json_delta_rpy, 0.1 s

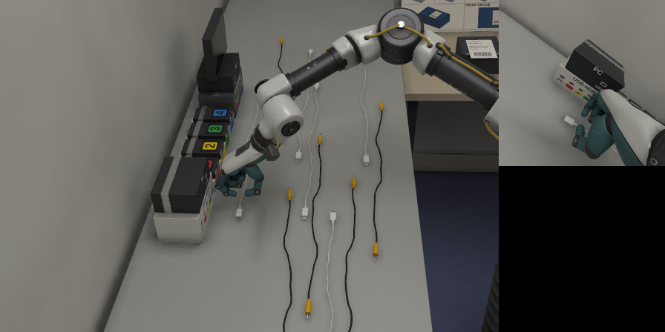R 540 -554 892, 5 8 -100, 79 -61 0, 8, tips 17 30 107, 18 63 108, 6 43 75, -10 40 66, -21 39 60. Base. Camera 1032 400 1815, -38 -69 -62, -84 53 -8

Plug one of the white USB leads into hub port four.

{"arm": {"position": {"x": -0.7, "y": -4.1, "z": -4.0}, "rotation": {"roll": -0.7, "pitch": 0.2, "yaw": 0.0}}}
